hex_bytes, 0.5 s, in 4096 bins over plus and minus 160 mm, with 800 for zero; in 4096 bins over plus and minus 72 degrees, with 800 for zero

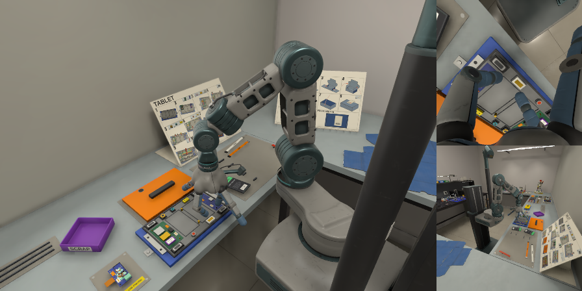R -47 597 612, 0 100 0, -66 0 -75, 39, tips 0 -29 157, 124 0 138, 0 28 157, -124 0 138. Base. Camera 1473, -2 52 86, 100 4 0

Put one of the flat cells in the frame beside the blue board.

68D3BC7F48027FC7A2BD4800800800800800800800800800800800800800800800
